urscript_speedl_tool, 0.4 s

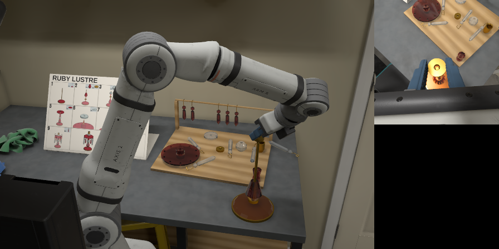R 188 518 871, -37 74 56, 83 -1 56, 29. Camera 1607, -1 49 87, 100 2 0

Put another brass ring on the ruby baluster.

speedl(in_tool([-0.012, -0.001, 0.012, 0.00, 0.00, 0.00]), a=5)
rq_move(254)
